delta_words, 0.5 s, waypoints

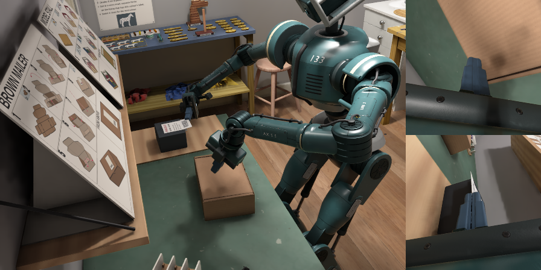R -132 795 1450, -11 7 -99, -11 -99 -6, 0. L -23 733 1003, -37 89 27, 70 46 -55, 0. Base. Camera 884, -4 52 85, 100 9 0

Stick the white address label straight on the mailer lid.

R right 15 up 64 near 8 tipaway 0 L right 0 open 1 B500500500
